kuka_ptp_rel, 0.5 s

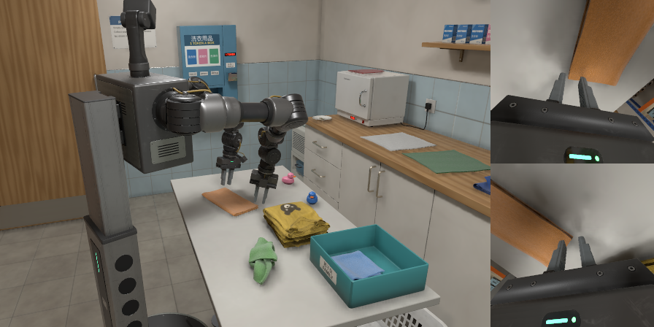R joints 86 9 -124 87 -49 8 -58, 483 -77 842, -14 14 -98, 70 -68 -20, 24. L joints 86 16 -124 87 -59 9 72, 481 173 841, -20 0 -98, -98 -2 20, 25. Torso joints 812. Base. Camera -433 -1229 1533, 56 76 -34, 80 -60 -2

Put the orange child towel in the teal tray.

R: PTP_REL {A1 2.32, A2 -2.59, A3 1.05, A4 3.37, A5 -3.45, A6 -3.28, A7 10.23}
R: GRIP(28.3)
L: PTP_REL {A1 3.00, A2 6.00, A3 1.53, A4 9.52, A5 1.28, A6 -6.03, A7 2.53}
L: GRIP(29.5)
SET_torso({t1 2.2})
